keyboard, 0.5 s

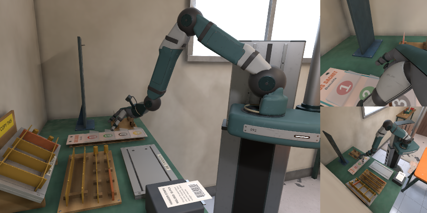R -223 334 942, -71 65 -25, -33 0 94, 72, tips 15 -12 123, 15 105 124, 6 44 75. Base. Camera 412, 1 25 97, 100 -2 0

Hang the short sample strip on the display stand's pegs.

> a1 f38 s1 x1
